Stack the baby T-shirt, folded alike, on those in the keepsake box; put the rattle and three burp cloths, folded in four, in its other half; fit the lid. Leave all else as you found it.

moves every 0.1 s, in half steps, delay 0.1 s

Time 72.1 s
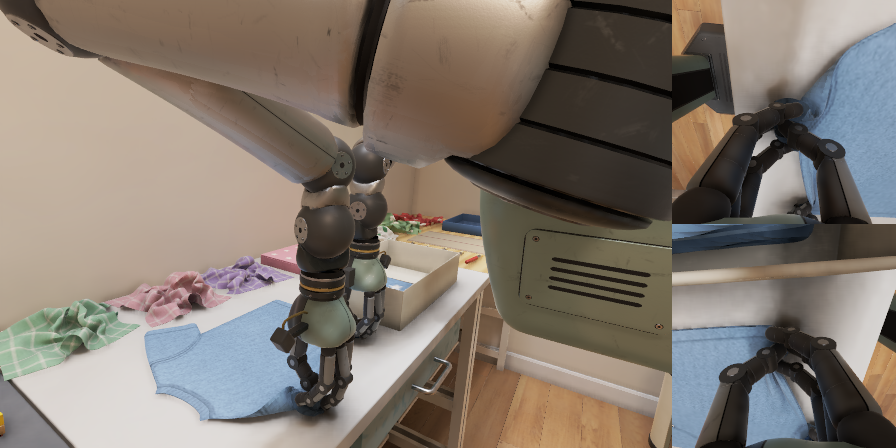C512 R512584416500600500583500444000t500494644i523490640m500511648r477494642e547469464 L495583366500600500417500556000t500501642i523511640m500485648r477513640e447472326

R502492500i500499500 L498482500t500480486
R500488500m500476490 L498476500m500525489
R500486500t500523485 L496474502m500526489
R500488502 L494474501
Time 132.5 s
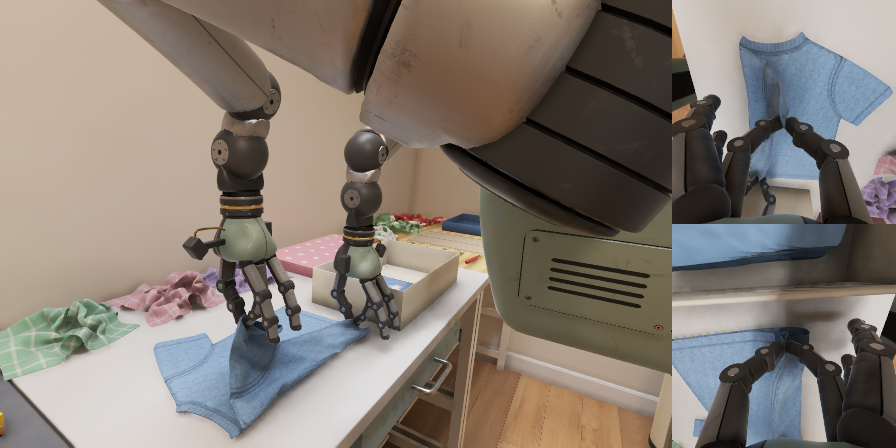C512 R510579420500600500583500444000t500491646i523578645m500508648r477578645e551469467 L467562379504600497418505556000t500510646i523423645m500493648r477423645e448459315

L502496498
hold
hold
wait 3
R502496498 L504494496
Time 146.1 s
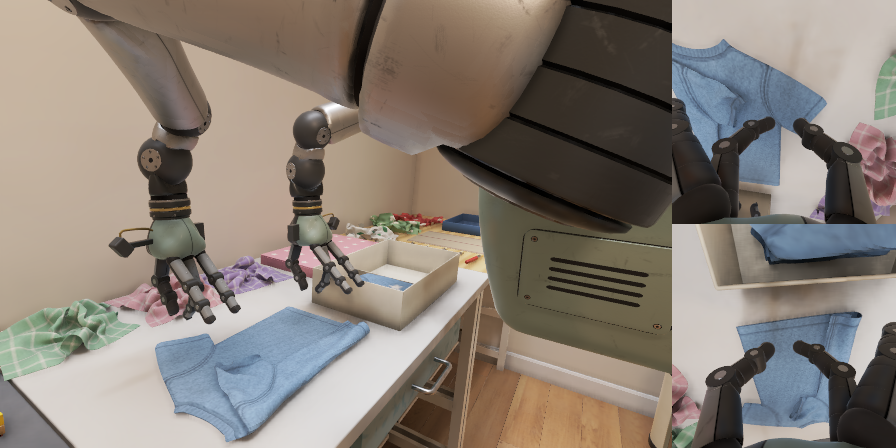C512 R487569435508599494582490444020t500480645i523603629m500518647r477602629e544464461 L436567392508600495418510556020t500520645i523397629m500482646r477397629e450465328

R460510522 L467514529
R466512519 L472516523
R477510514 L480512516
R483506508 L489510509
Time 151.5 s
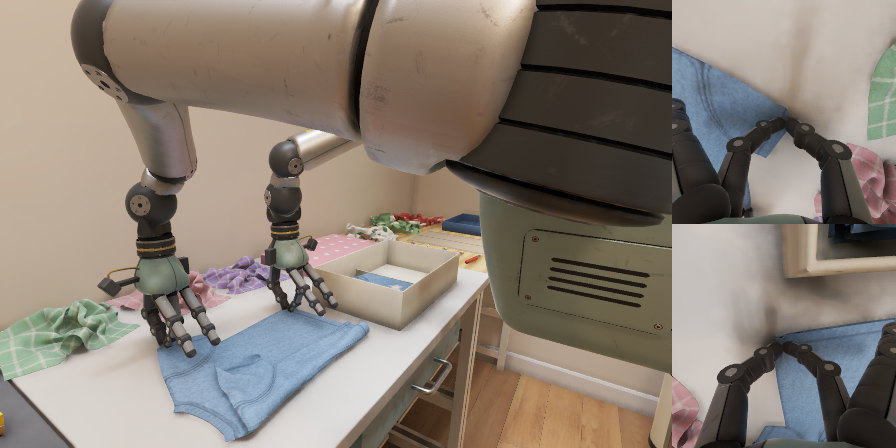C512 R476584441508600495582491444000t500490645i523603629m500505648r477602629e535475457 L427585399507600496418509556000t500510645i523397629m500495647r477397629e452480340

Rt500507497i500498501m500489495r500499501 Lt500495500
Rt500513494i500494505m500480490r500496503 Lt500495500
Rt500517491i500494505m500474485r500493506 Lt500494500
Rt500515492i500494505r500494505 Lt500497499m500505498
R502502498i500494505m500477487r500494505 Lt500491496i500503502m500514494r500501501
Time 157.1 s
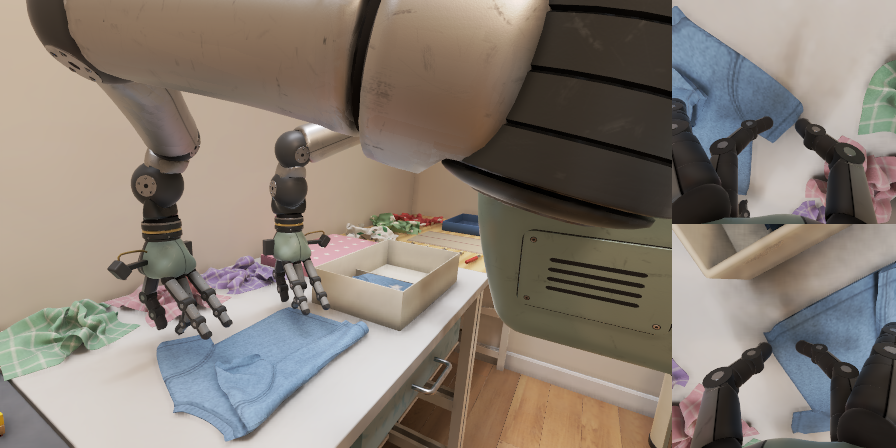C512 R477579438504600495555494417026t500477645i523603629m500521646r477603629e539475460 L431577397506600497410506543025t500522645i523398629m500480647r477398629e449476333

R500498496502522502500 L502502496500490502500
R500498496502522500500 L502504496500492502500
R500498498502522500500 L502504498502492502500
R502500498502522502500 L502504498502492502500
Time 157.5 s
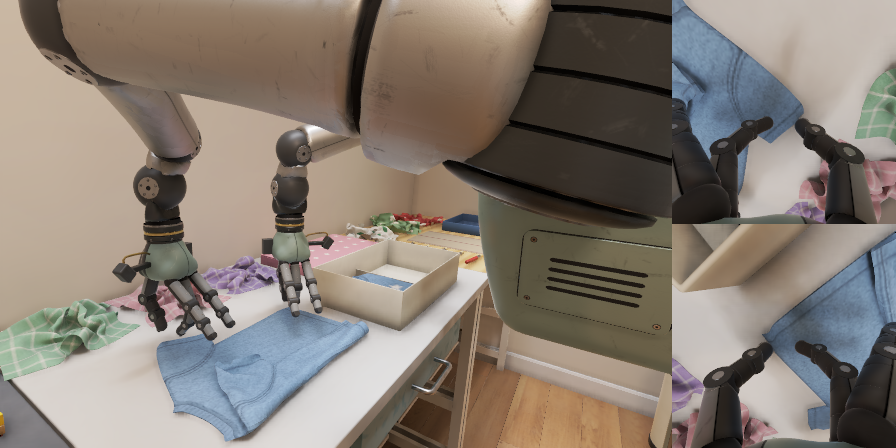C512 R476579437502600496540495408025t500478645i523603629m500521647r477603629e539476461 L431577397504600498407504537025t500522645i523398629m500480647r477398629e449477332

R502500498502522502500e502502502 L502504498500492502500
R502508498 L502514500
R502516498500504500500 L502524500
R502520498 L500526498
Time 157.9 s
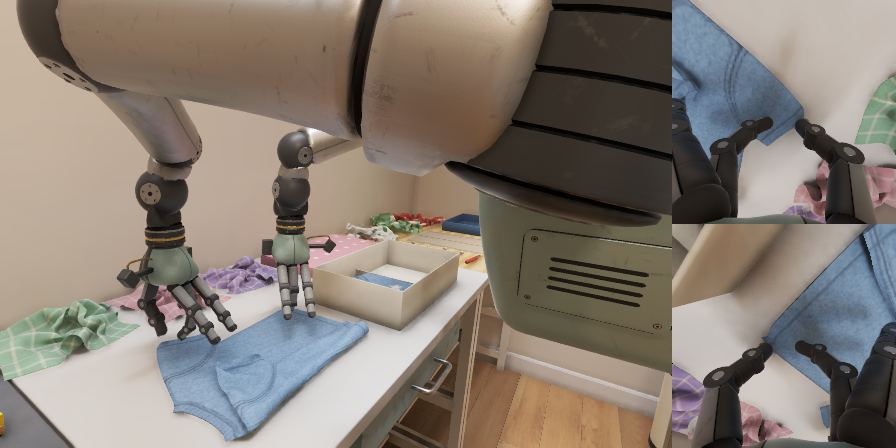C512 R477580437501600497528497404025t500478645i523603629m500520647r477603629e540477461 L431580397503600498406503533025t500522645i523398629m500480647r477398629e448478332

R500516498 L502520498
R500508498 L502510498
hold
hold
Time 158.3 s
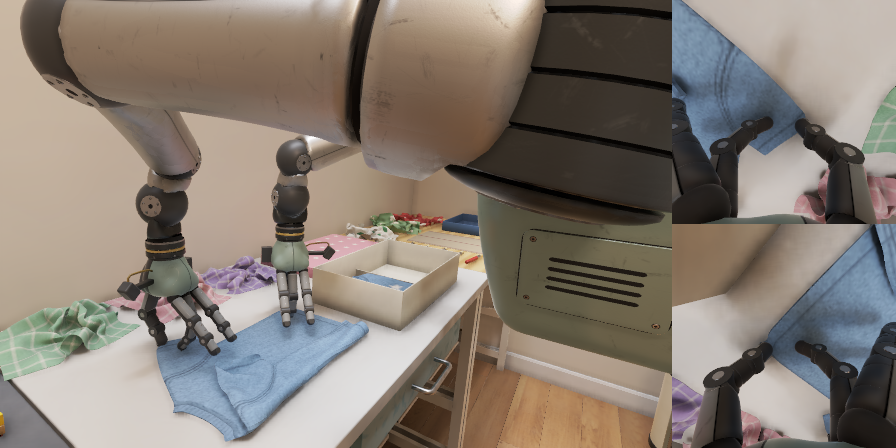C512 R476583437501600497528496404025t500478645i523603629m500520647r477603629e539479461 L431584397503600499406503533025t500522645i523398629m500480647r477398629e448481332

hold
R502500500 L502500498
R502504500 L502504498
R502504498 L502506498
R502506498 L502506498
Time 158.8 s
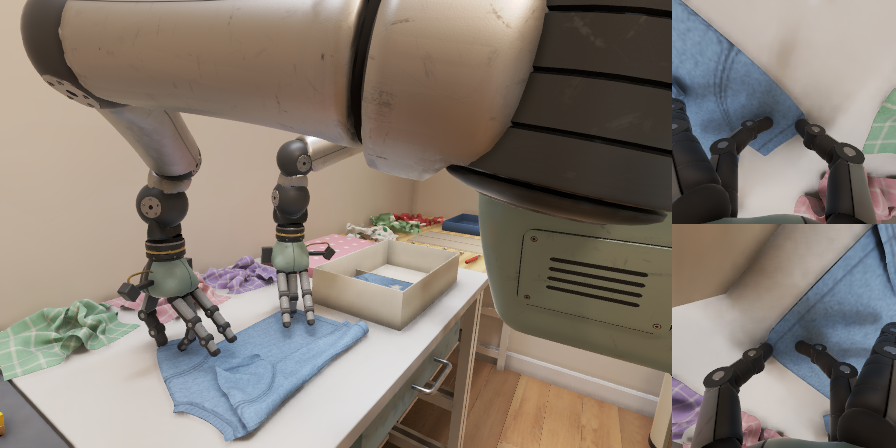C512 R476584438501600497528497404025t500478645i523603629m500520647r477603629e539479462 L431584397503600499406503533025t500522645i523398629m500480647r477398629e448481332

hold
R502504498 Lt500501501
hold
L502506498
Rt500499501
hold
L502506496500500498500t500502501
Lm500499500
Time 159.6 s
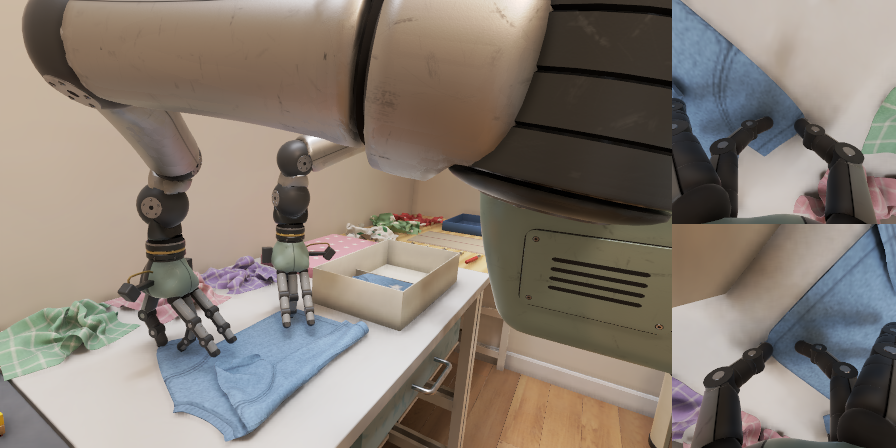C512 R476584437501600497528497404025t500478645i523603629m500520647r477603629e539479461 L431584397502600499405503533024t500521645i523398629m500480647r477398629e448482333

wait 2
Rt500503500m500497500 L504506498t500498501m500503500
R502506496t500505500m500495500 L506506497t500496500m500505500
R505504492m500495500 L509506495
R505504490t500504500m500495500 L509506495t500495500m500505500
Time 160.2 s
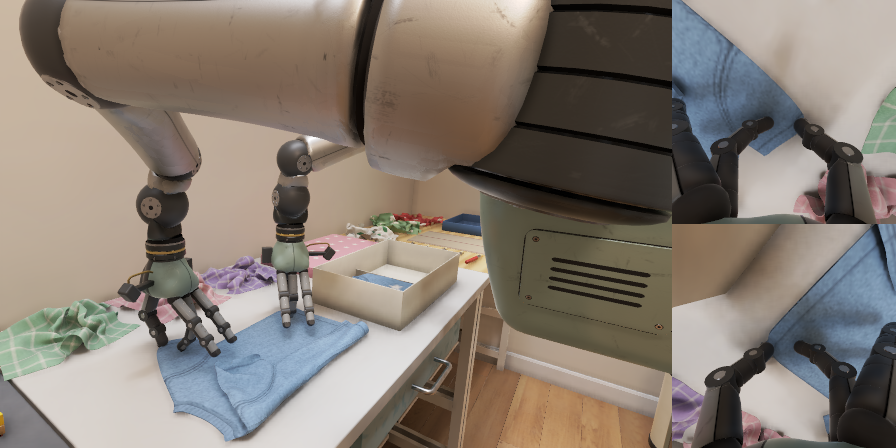C512 R476584437501600497528497404021t500480645i523603629m500518647r477603629e539479461 L431584397503600499405503532021t500520645i523398629m500481647r477398629e448482332

R505504492t500504500m500495500 L509504495m500505500
R505504492t500504500m500495500 L509504495t500496500m500505500
R505504492m500495500 L508504497t500496501m500505500
R505504492t500503501m500495500 L508506497m500505500
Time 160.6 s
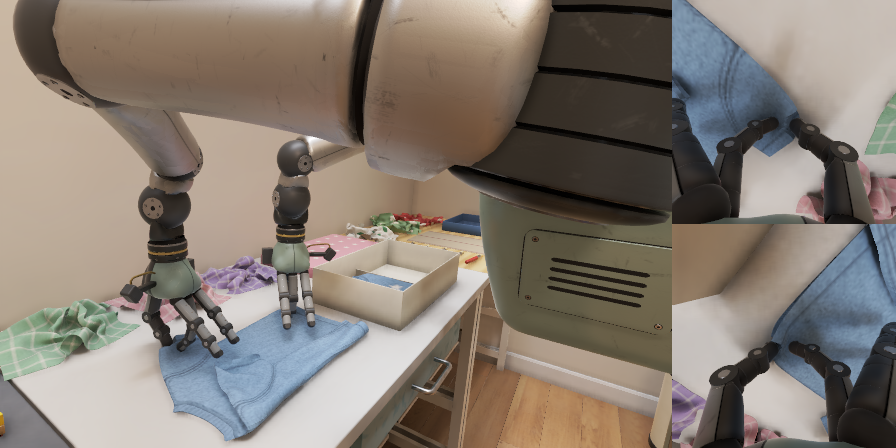C512 R477584436501600497528497404010t500485644i523603629m500512646r477603629e539479461 L432585396503600499405503532011t500515644i523398629m500487647r477398629e448481331

R505506494t500503501m500495500 L508506497t500496501m500505500
R505506494t500504500m500496500 L509506495t500496500m500505500
R505506492t500504500m500495500 L509506495t500496500m500505500
Rt500504500m500495500 Lt500500501m500505500
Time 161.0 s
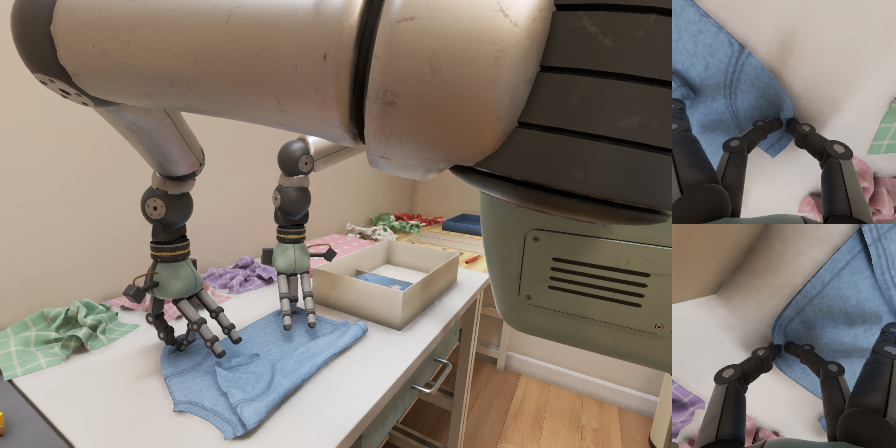C512 R477584435501600497528497404001t500489645i523603629m500507646r477603629e539479461 L433584396503600499405503532001t500511645i523398629m500492647r477398629e447481331

Rt500499500m500495500 Lm500506500
R502506498t500502499m500496498 L502506498t500497499m500505498
R502506498t500509497i500498502m500487494r500498502 Lt500490496i500503503m500514493r500503503
Rt500515494i500495505m500480489r500494505 Lt500484493i500506505m500521488r500506505
Rt500516493i500492506m500477487r500493506 Lt500483492i500506505m500525486
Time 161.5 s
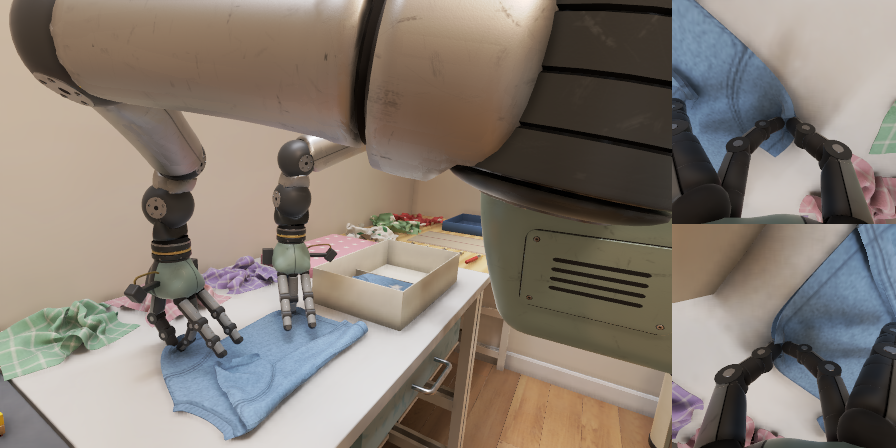C512 R477584435501600497528497404000t500488645i523602630m500505647r477603629e538479461 L434584396503600499405503532000t500511645i523398629m500493647r477398629e447481331

Ri500493506r500494505 Lt500483492i500506505r500506505
R502502498i500494505m500481489r500494505 L502504496i500506505r500506505
Ri500493505r500494505 Li500507505r500507505
Rr500494504 Li500506504r500506504
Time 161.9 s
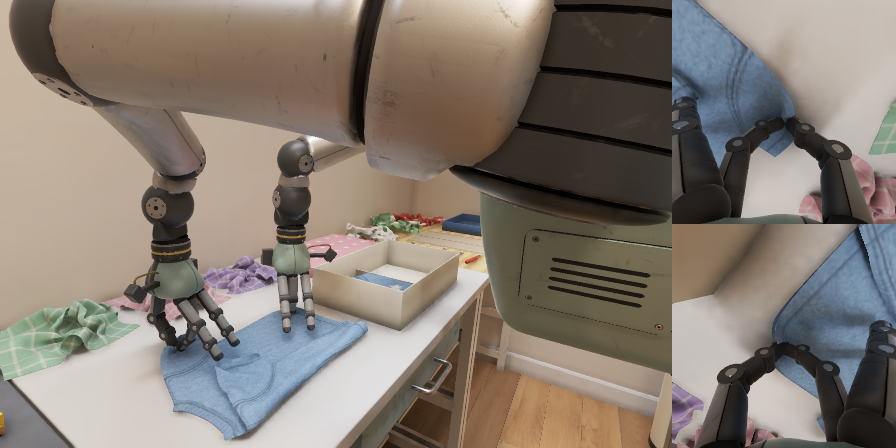C512 R477584435501600497528497404000t500492644i523594636m500502646r477595636e538479461 L434584396503600499405503532000t500511645i523405636m500493647r477405636e447481331

Li500504503r500504503
Ri500496502 Li500505503r500505503
R502500498i500496502 Li500504502r500504502
R502498498i500496502r500503498 L502500498i500502501r500501501
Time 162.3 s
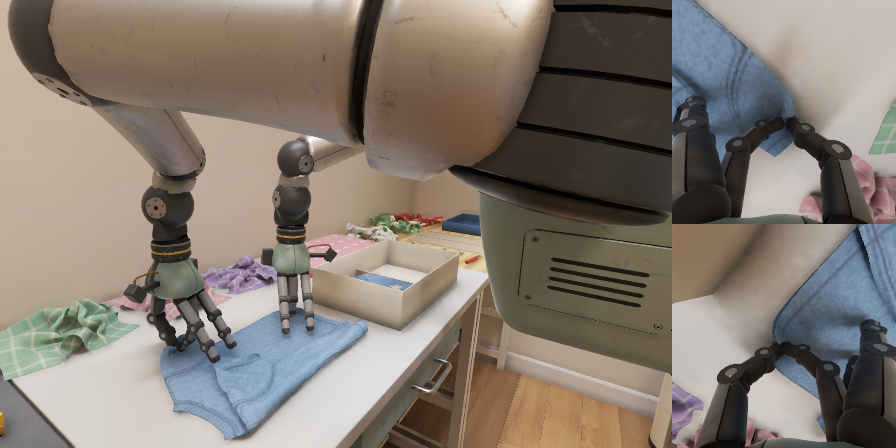C512 R477584435501600497528497404000t500492644i523587641m500503646r477586642e539479461 L434584396503600499405503533000t500511645i523411640m500493647r477411640e447481331

R502494498i500496502 L502496496i500503501r500502501
R502490498i500496502 L504492496i500504502
R502486498i500496502 L504486496r500501500
R502484498i500496502 L504480496i500504502r500502501
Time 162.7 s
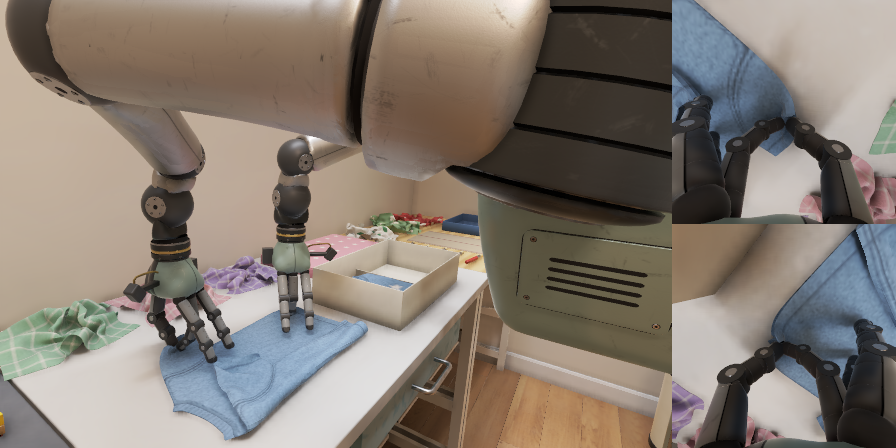C512 R477583435501600497528496404000t500492644i523582643m500503646r477585642e539479461 L434584396503600499406503533000t500511645i523417643m500493647r477416642e447481330

R502486498 L506480497r500503501
R504488498 L508482497i500503501
R504490498 L507484495i500502501r500503501
R504490498i500499500 L507486495i500502501r500504501
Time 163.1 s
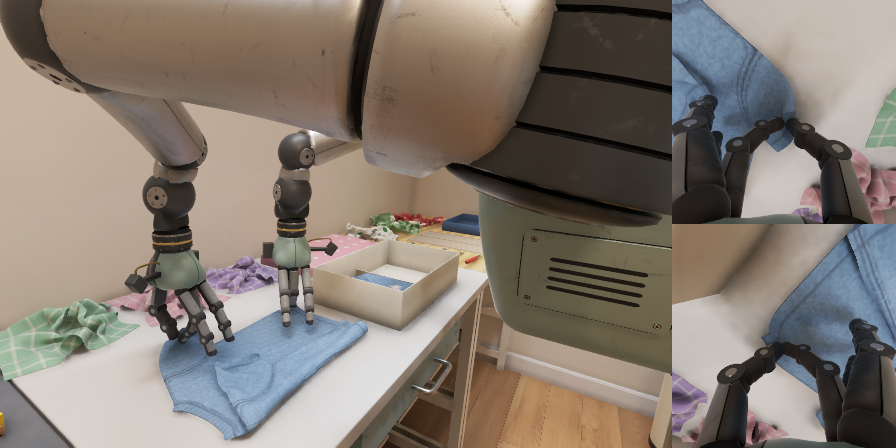C512 R478580434501600497528496404000t500492644i523579645m500503646r477585642e540477462 L435580395503600499405503532000t500511645i523420645m500493647r477419644e447478329

L507490495
R502496498i500499500 L506492497r500502501
R502496498
Rt500509496i500496502m500485492r500501499 L502498498
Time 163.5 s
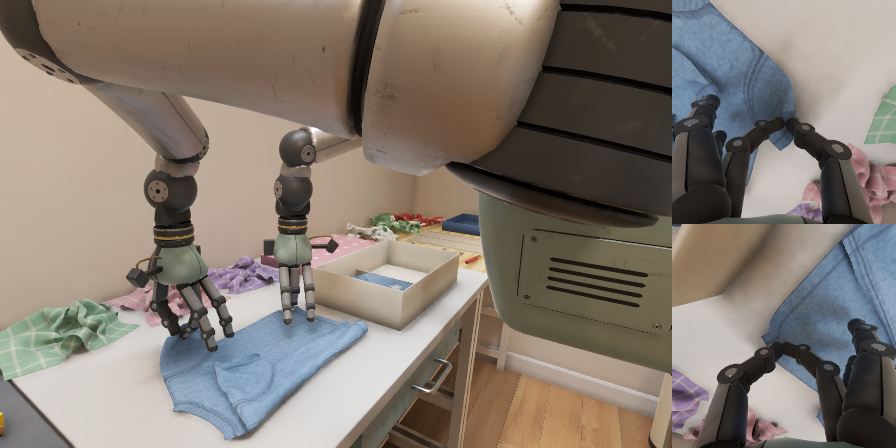C512 R478579434501600497528496404000t500492644i523578645m500503646r477585642e540477462 L436578395503600499405503533000t500511645i523422645m500493647r477422645e447477328

Rt500502499i500493503m500495498r500499501
Rt500500499i500501499m500498499r500504497
Ri500508496r500509494
Rt500499499i500512494m500501499r500507495
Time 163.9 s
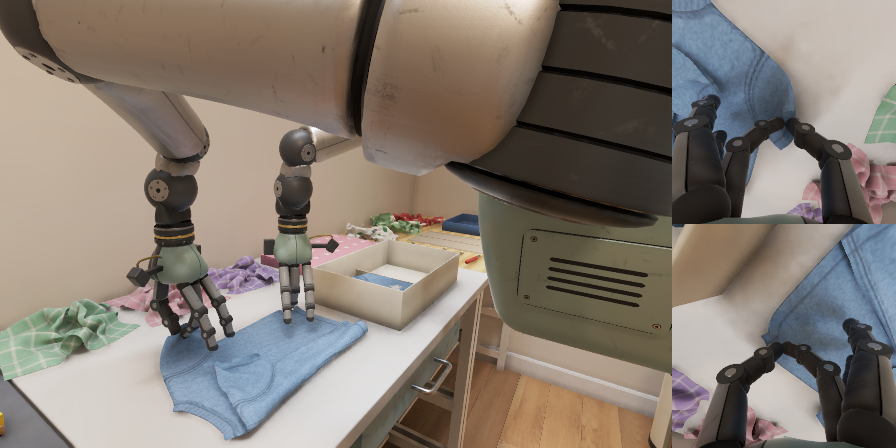C512 R478579434501600497528496404000t500490645i523573647m500504646r477584643e540476462 L436577395503600499405504533000t500511645i523422645m500493647r477422645e447477328

R502500500t500492500i500514493m500510500r500510493
R502502502t500486501i500515491m500518501r500510493
R502502504t500486501i500513491m500518501r500509493
R502502504t500491500i500512491m500511500
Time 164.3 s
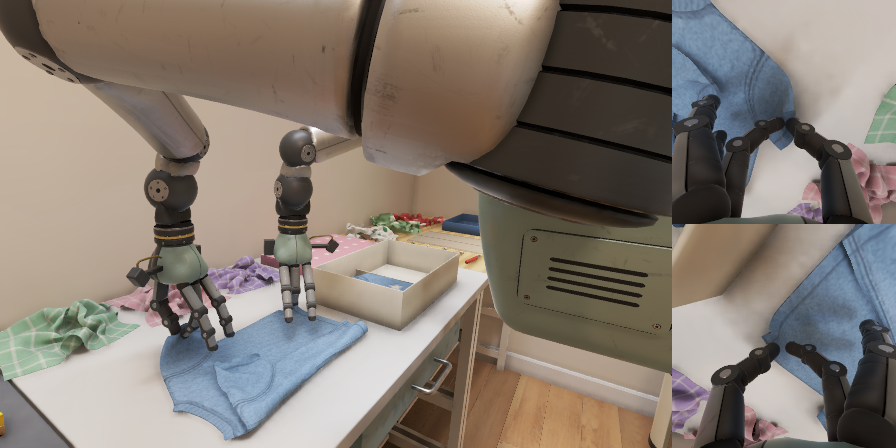C512 R478579435501600497528496404011t500484644i523590639m500512646r477596635e540477462 L436577395503600499405504533000t500511645i523422645m500493647r477422645e447477328

R502504502r500504496
R502504500i500505496
R502504498r500503497
R500506498r500502498
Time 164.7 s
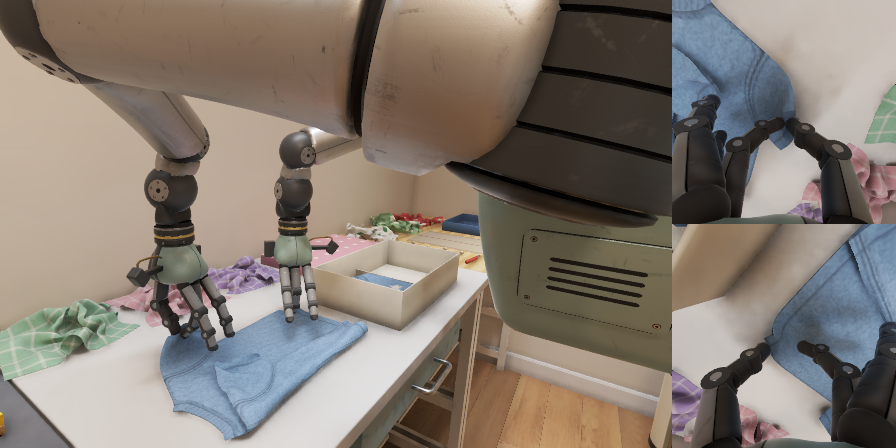C512 R478580435501600497528496404030t500475645i523601630m500523646r477599632e540477462 L436578395503600499405504533000t500511645i523422645m500493647r477422645e447477328

R500506498t500501500i500501499m500499500
R502506498
R502506498
R502506498r500503498
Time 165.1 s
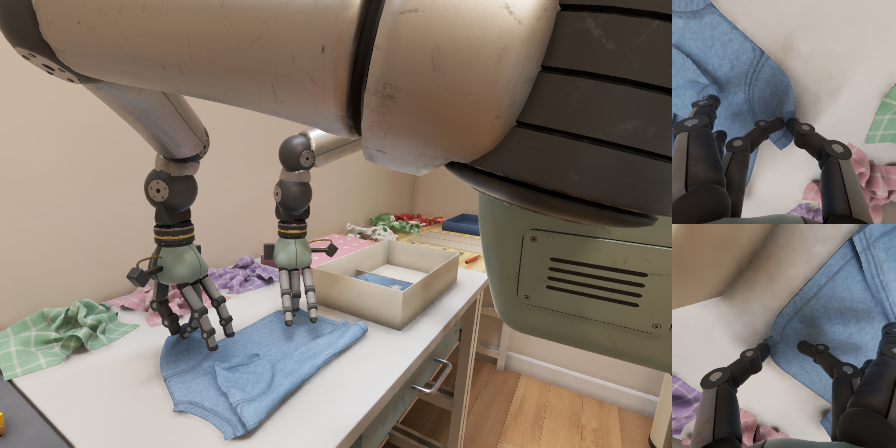C512 R478582435501600497528496404030t500475645i523602629m500523646r477598633e540478462 L436578395503600499406504533000t500511645i523422645m500493647r477422645e447477328

R502506498
Rr500504496
R502502498
hold
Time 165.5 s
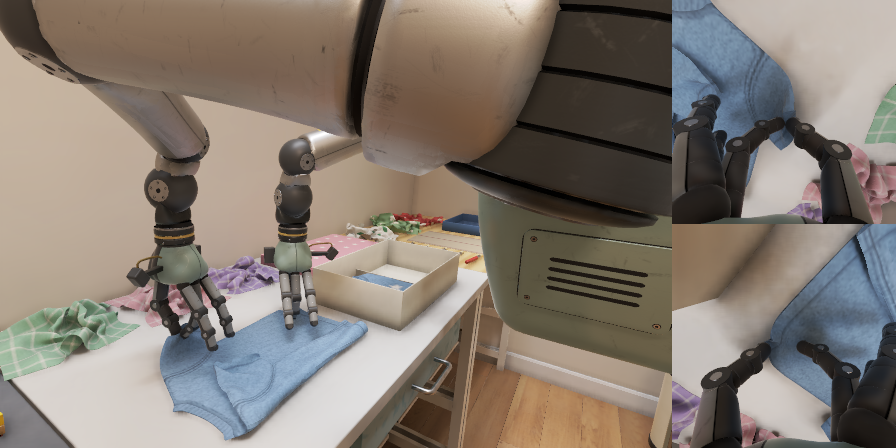C512 R478583435501600497528496404029t500476644i523603629m500522646r477601631e540479462 L436578395503600499406504533000t500511645i523422645m500493647r477422645e447477328

hold
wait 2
R500502498
R500504498
R502504498
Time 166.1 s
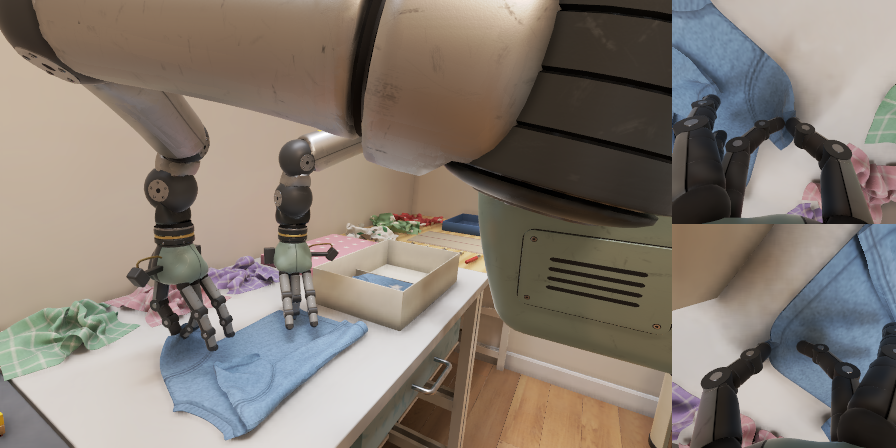C512 R478584435501600497528496404029t500476644i523603629m500522646r477602629e539479462 L436578395503600499405504533000t500511645i523422645m500493647r477422645e447477328

R502506498
Rt500500501
hold
hold
Rt500499501
hold
hold
Rm500501501
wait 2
Rt500503500m500497500
R502506496t500505500m500495500
R505504494m500495500
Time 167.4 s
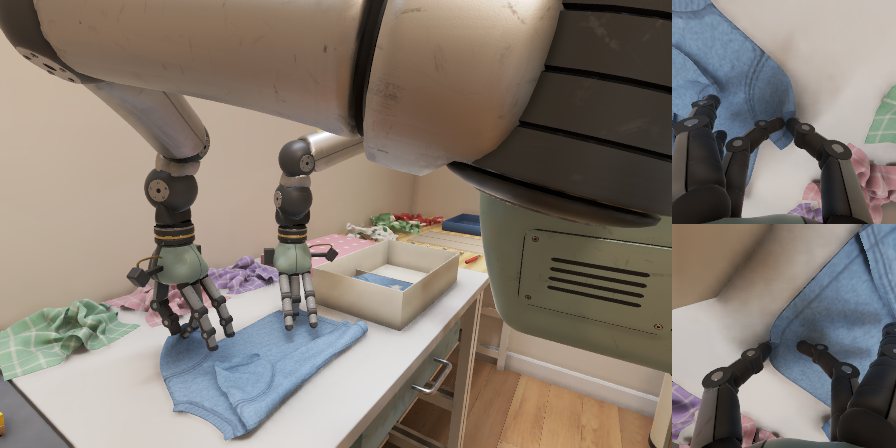C512 R478584435501600497528497404028t500477645i523603629m500522647r477602629e539480462 L436578395503600499405504533000t500511645i523422645m500493647r477422645e447477328

R505504492t500504500m500495500
R505506494t500504500m500495500
R505506494t500504500m500495500
R505504494m500495500
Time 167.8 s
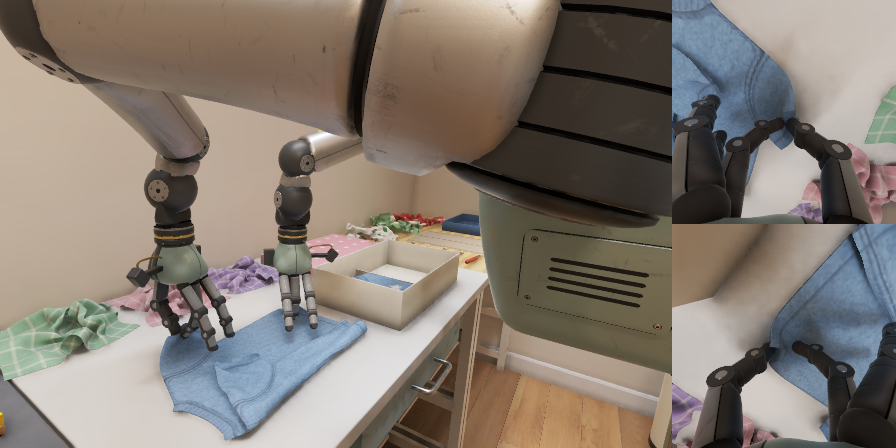C512 R478584434501600497528497404017t500482644i523603629m500516646r477602629e539480462 L436578395503600499406504533000t500511645i523422645m500493647r477422645e447477328

R505504494t500503501m500495500
R505506494t500503501m500495500
R505506494t500504500m500496500
R505506494t500504500m500495500
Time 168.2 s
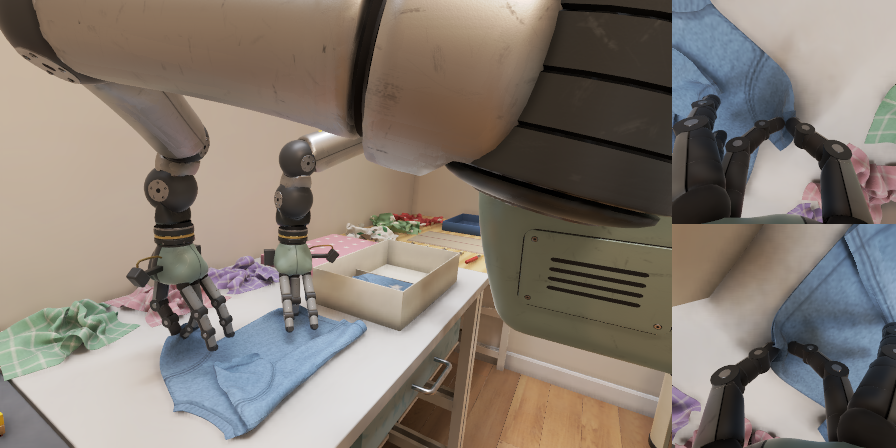C512 R478584433501600497528497404007t500486645i523603629m500511646r477602629e539480462 L436577395503600499405504533000t500511645i523422645m500493647r477422645e447477328

Rt500504500
Rm500496500
Rt500499500m500499500
Rt500506498i500498502m500490496r500498502
Rt500511495i500495504m500482491r500495504
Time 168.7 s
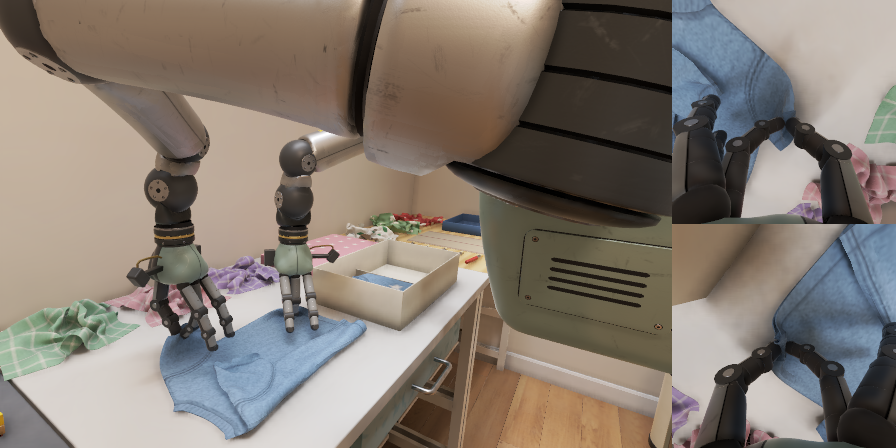C512 R478584433501600497528497404002t500488645i523603629m500508647r477602629e539480462 L436577395503600499405504533000t500511645i523422645m500493647r477422645e447477328

Rt500515493i500494505m500477488r500494505
R504504498i500494505m500478488r500494505
Ri500494505r500494505
Ri500493505r500493505
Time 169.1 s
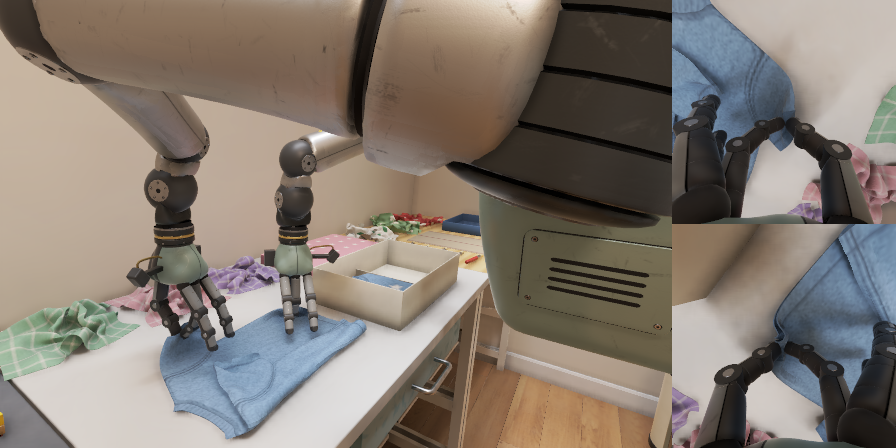C512 R479584433501600497528497404000t500489644i523596634m500507646r477596634e539480462 L436578395503600499406504533000t500511645i523422645m500493647r477422645e447477328

Ri500493504r500493504
Ri500493504r500493504
R502504500i500493504r500493504
Ri500493504r500493504 L502498498
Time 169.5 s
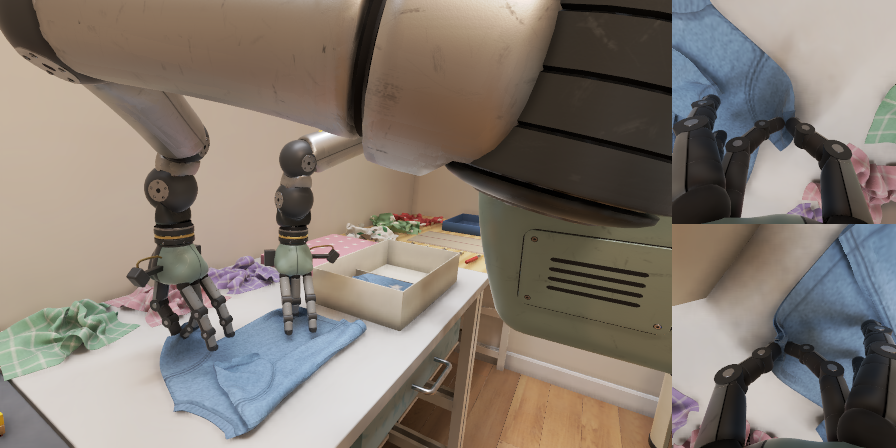C512 R478584433501600497528497404000t500489644i523587640m500507646r477587640e539480462 L436577395503600499406504533000t500511645i523422645m500493647r477422645e447477328

R502502498500498500500i500493504r500493504 L504494496
R502500498500496500500i500494503r500493503 L507490495500502500500
R504498500500492500500i500495502 L511486491500506500500
R504496498500488500500 L515480487500508500500
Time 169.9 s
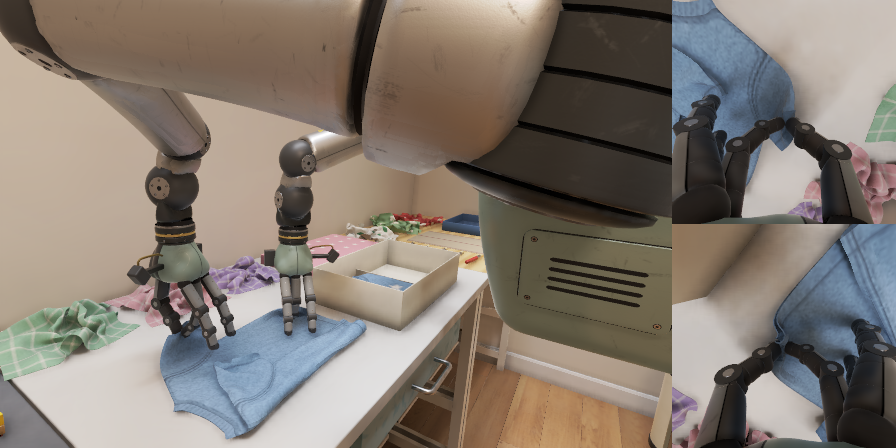C512 R479584433501600497531497405000t500489644i523579644m500507646r477578645e539479462 L437576394503600499406504535000t500511645i523422645m500493647r477423645e447476326

R504492498500486500500 L517476486500508500500
R504490498500484500500 L519476486500510500500
R504490498500484500500 L521480486500510500500
R504490498500484500500 L519484486500510500500
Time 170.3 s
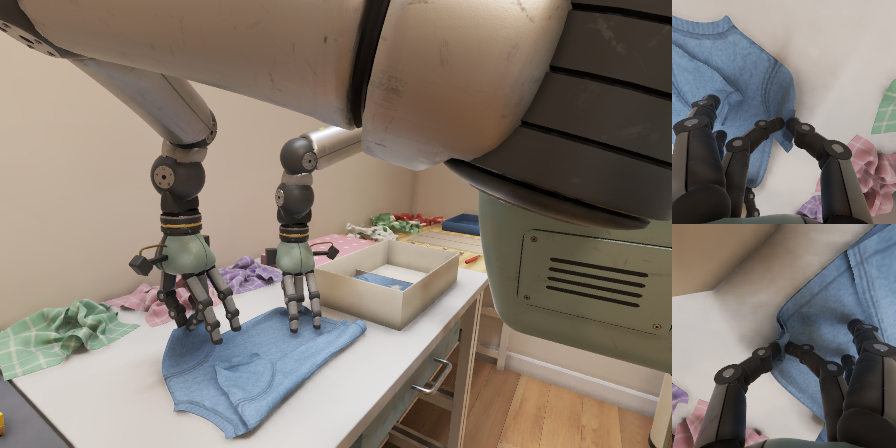C512 R479582433501600497541496409000t500489644i523577645m500507646r477577645e539478462 L441572391503600499409503540000t500511645i523422645m500493647r477423645e446473324

R504492498500484500500 L519488486500508500500
R504494498500482500500 L520490484500508500500
R504494496502482500500 L519492486500508502500
R506494497502484500500 L519494488500508502500
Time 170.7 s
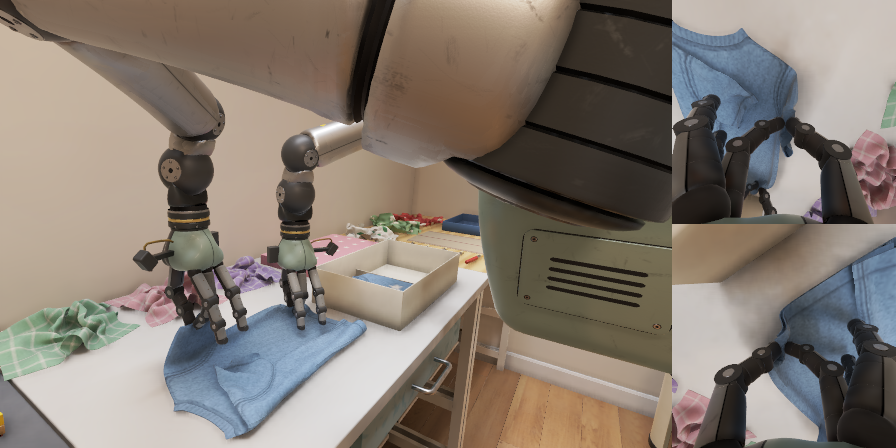C512 R480581432502600497552497415000t500489644i523577645m500507646r477577645e540477462 L445569388503600499411503546000t500511645i523422645m500493647r477423645e446471320

R508494497500484500500 L519494486500508500500
R508496497500484500500 L519494486500506500500
R507496495502484500500 L519494488500506500500
R507496495502482500500 L519496488500508500500
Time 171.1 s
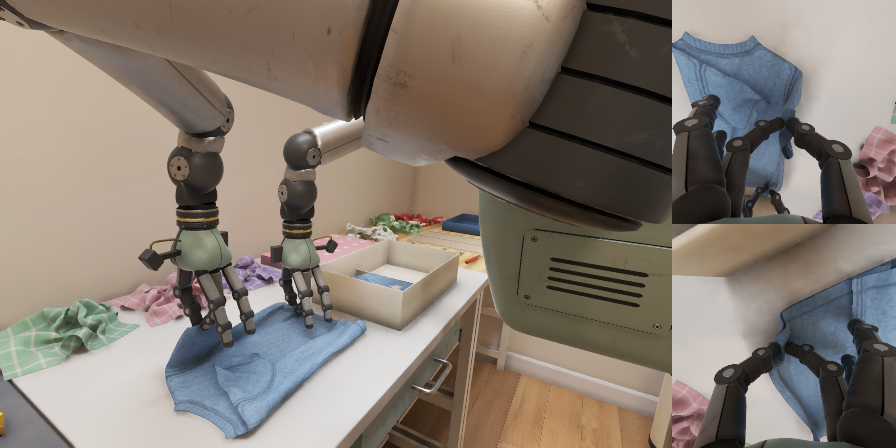C512 R481580432502600498563497422000t500489644i523577645m500507646r477577645e540475461 L449568385502600499414502551000t500511645i523422645m500493647r477423645e445470318

R506496497500482500500 L517498486500508500500
R506498497500484502500 L519498486500508502500e501492494
R509498495500484502500 L519498486500508502500
R509498495500484500500 L519500486500508500500
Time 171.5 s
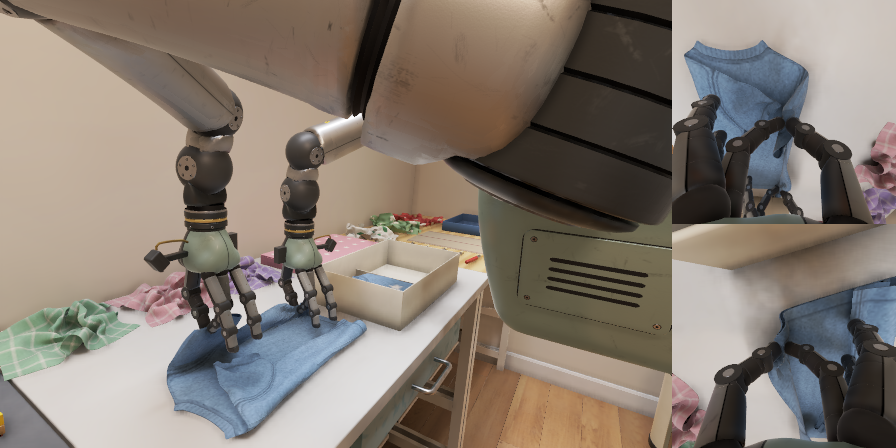C512 R482580431501600499572498431000t500489644i523577645m500507646r477577645e540474461 L452568383501600499417502556000t500511645i523422645m500493647r477423645e445469316

R506498497502484500500 L519502486502508500500
R506498497502482500500 L519504486502506500500
R507500495500482500500e498490496 L517506488500506500500
R507500495500484502500 L519506488500508500500
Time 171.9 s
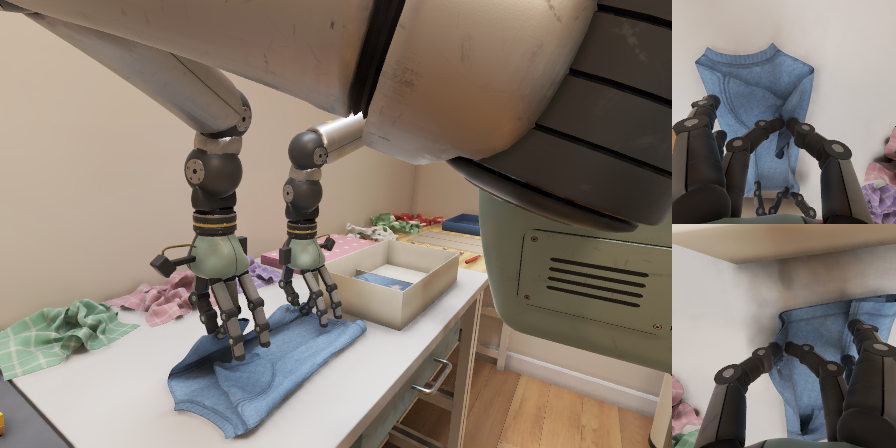C512 R483580430501600499582499443000t500489644i523577645m500507646r477577645e540472461 L457569380501600499421501561000t500511645i523422645m500493647r477423645e445469313

R506498497500484502500 L521508486500508502500
R508498497500484500500 L519508486500508502500
R509500495502484500500 L519508486500508500500
R507500495502484500500 L519510488502508500500
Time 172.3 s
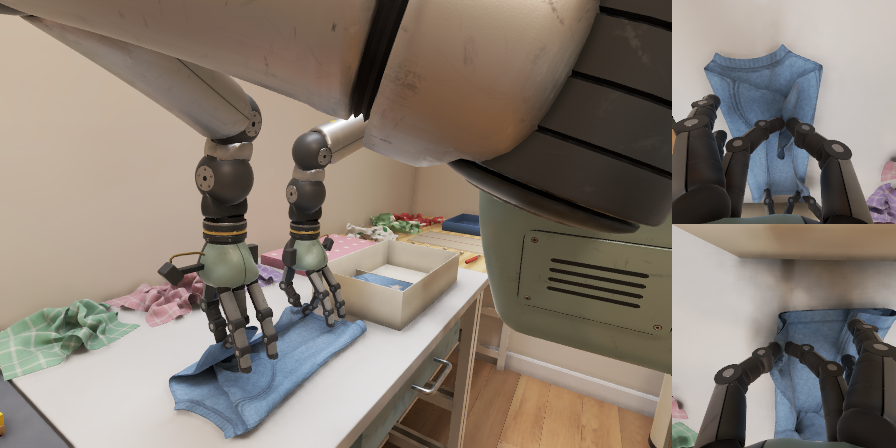C512 R484580429501600500588499452000t500489644i523577645m500507646r477577645e541472461 L460571377500600499424500565000t500511645i523422645m500493647r477423645e444469312

R504500496500484500500 L517510488502508500500
R506500497500482500500 L519512486500508500500
R506500497500482500500 L519514486500508500500
R506502497500484500500 L519516486500508500500
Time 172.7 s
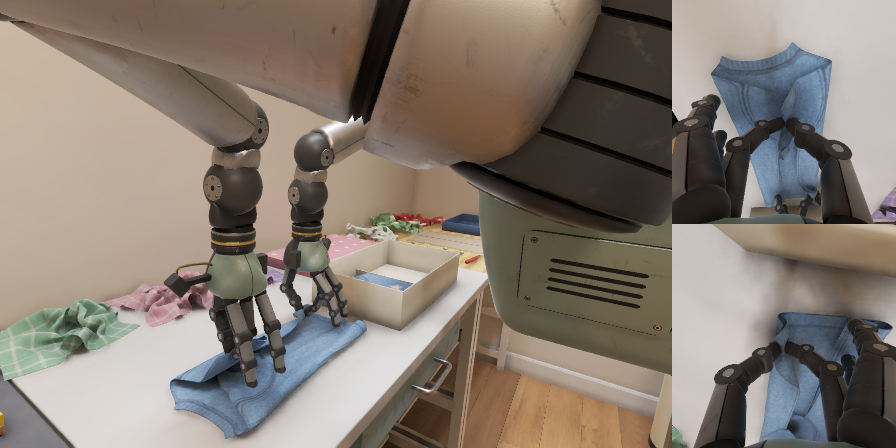C512 R485580429500600500593500464000t500489644i523577645m500507646r477577645e541471461 L464574374500600500429500570000t500511645i523422645m500493647r477423645e444470311

R506502497500486500500 L517514488500506500500
R506502497500488500500 L515512489500506500500
R504500496500490500500 L511510491500506500500
R502500498500494500500 L509508493e503498508
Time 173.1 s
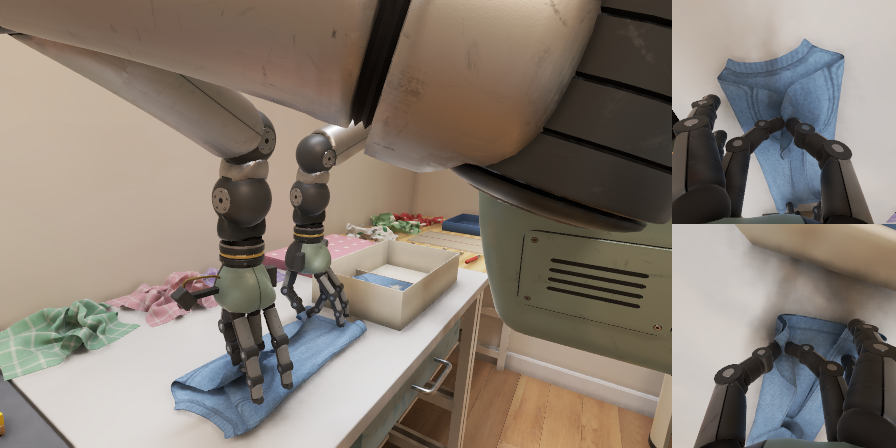C512 R486581428500600500596500474000t500489644i523577645m500507646r477577645e541471461 L468577372500600500432500574000t500511645i523422645m500493647r477423645e443472311

R502500498 Le502496504
hold
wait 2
L502498500
L506500501
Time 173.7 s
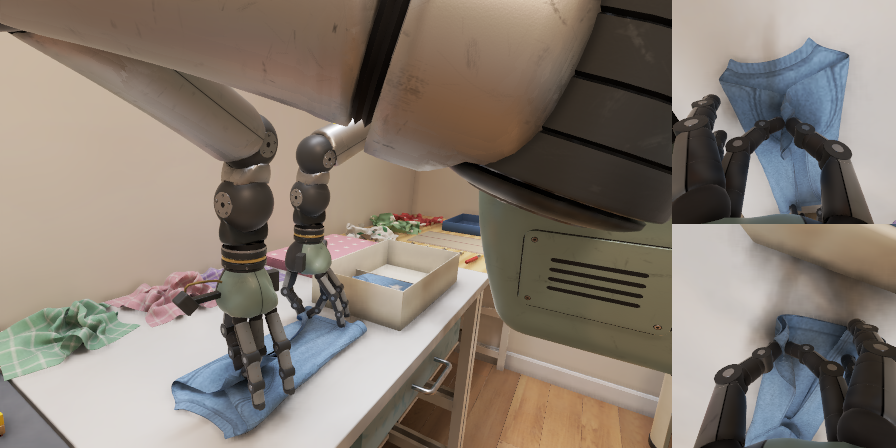C512 R486581428500600500597500475000t500489644i523577645m500507646r477577645e541471461 L468578371500600500433500574000t500511645i523422645m500493647r477423645e443472311

L508502501
L510504501
L512504501
L512502501
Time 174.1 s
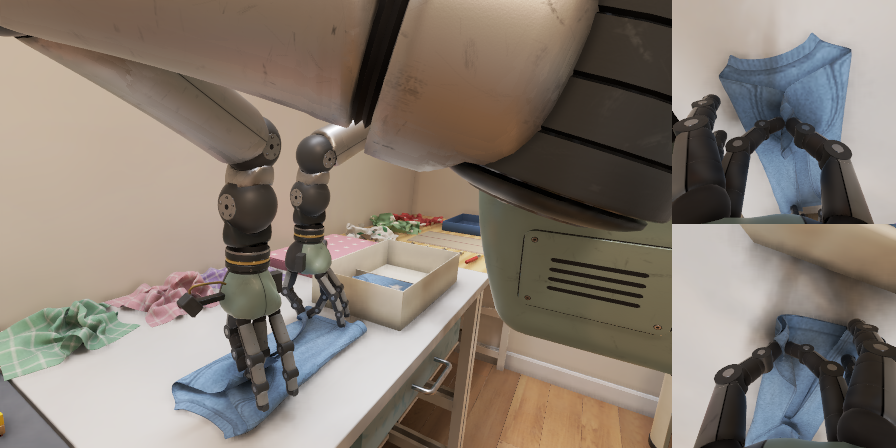C512 R486581428500600500597500475000t500489644i523577645m500507646r477577645e541471461 L470579372500600500433500574000t500511645i523422645m500493647r477423645e443472312

L508502501
L506502499
hold
hold
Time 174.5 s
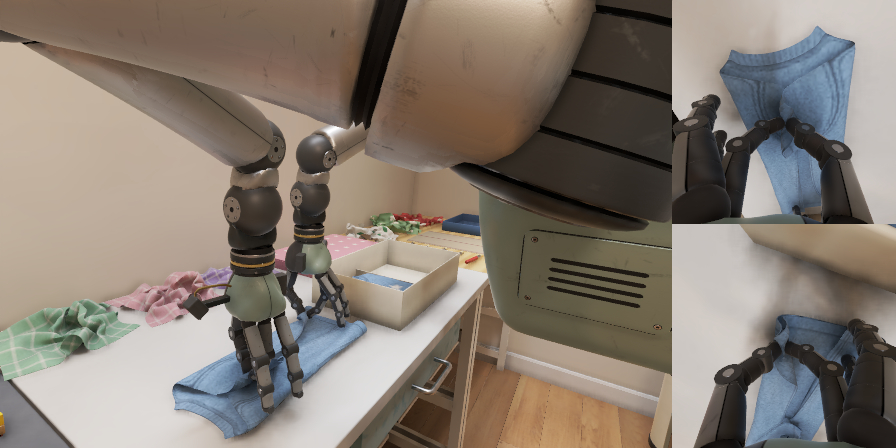C512 R486581428500600500597500475000t500489644i523577645m500507646r477577645e541471461 L471579372500600500433500574000t500511645i523422645m500493647r477423645e443473313

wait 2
Rt500512495i500504499m500482491r500504499 Lt500486493i500496498m500520489r500496498
Rt500504498i500512494m500494496r500511494 Lt500495497i500487493m500507495r500487493
Rt500496500i500517490m500505500r500518490 Lt500504499i500483490m500495499r500478486
Rt500495500i500517489m500508500r500517489 Lt500506500i500481487m500492500r500481487
Rt500494501i500513491m500509501r500513491 Lt500507500m500491500r500487490
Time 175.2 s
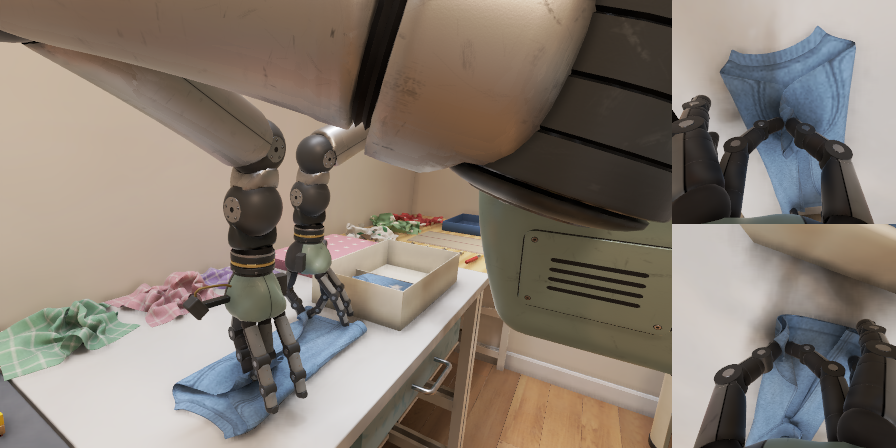C512 R486581428500600500597500475002t500488644i523588640m500508646r477588640e541471461 L471579372500600500433500574001t500511645i523411640m500492646r477410639e443473313

Ri500509493m500505501r500508493 Lt500504500i500492493m500494500r500494495
Rt500498500r500505496 Lm500498500
hold
hold
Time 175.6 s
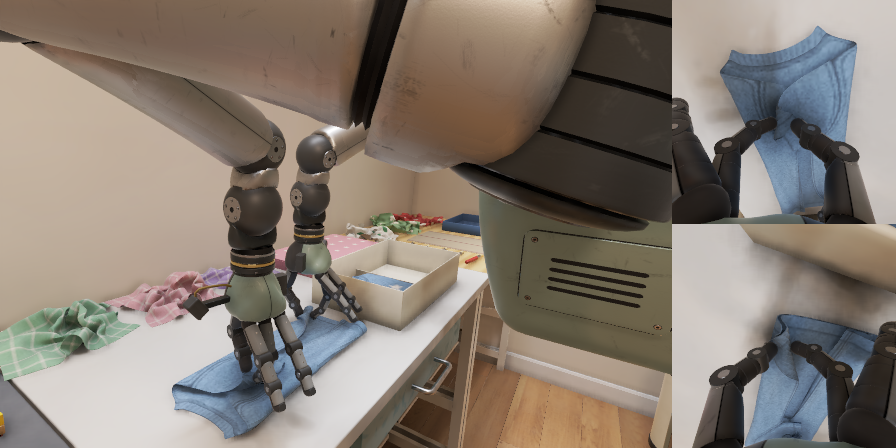C512 R486581428500600500597500475015t500483645i523602630m500515647r477601630e541471461 L471579372500600500433500574015t500517645i523399630m500484646r477398629e443473313

R504498498 L504498498
hold
R504496498 L504498498
L504498496
